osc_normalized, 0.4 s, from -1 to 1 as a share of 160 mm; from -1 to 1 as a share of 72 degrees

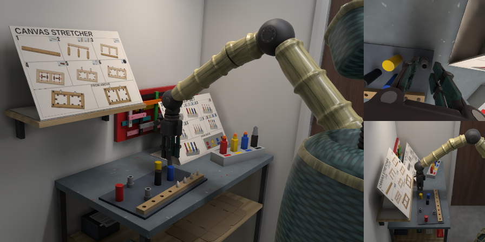R 838 -152 878, -1 -1 -100, 6 -100 0, 36. Base. Camera -167 715 1368, 71 -65 -25, -66 -75 5

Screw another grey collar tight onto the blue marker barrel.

[0.002, 0.003, -0.174, 0.000, 0.000, 0.000, 0.36, 0.000, 0.000, 0.000]
